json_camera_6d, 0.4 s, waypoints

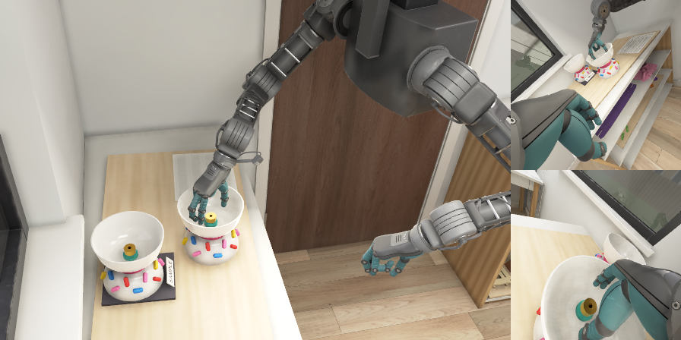R -119 110 1502, -4 78 63, -70 42 -57, 77, tips 15 2 125, 23 93 127, 6 97 126, -10 40 66. L 297 232 1278, -4 77 63, 97 17 -15, 30, tips 15 -25 124, 23 -69 126, 6 -69 125, -10 -40 66. Base. Camera 1183, 4 -78 -63
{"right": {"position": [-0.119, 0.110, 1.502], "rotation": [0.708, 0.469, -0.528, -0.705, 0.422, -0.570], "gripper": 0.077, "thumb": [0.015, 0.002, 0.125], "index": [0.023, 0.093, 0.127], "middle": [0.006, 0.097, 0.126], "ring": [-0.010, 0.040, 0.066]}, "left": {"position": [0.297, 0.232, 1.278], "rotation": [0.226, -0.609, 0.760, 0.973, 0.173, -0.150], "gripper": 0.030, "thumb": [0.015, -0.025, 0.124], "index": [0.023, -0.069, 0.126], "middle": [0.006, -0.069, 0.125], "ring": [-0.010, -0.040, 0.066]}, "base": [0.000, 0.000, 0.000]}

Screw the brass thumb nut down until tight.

{"right": {"position": [-0.120, 0.115, 1.505], "rotation": [0.817, 0.385, -0.429, -0.575, 0.494, -0.652], "gripper": 0.046, "thumb": [0.015, 0.020, 0.125], "index": [0.023, 0.081, 0.126], "middle": [0.006, 0.078, 0.126], "ring": [-0.010, 0.040, 0.066]}, "left": {"position": [0.297, 0.231, 1.278], "rotation": [0.226, -0.609, 0.760, 0.973, 0.173, -0.150], "gripper": 0.030, "thumb": [0.015, -0.025, 0.124], "index": [0.023, -0.070, 0.125], "middle": [0.006, -0.070, 0.125], "ring": [-0.010, -0.040, 0.065]}, "base": [0.000, 0.000, 0.000]}
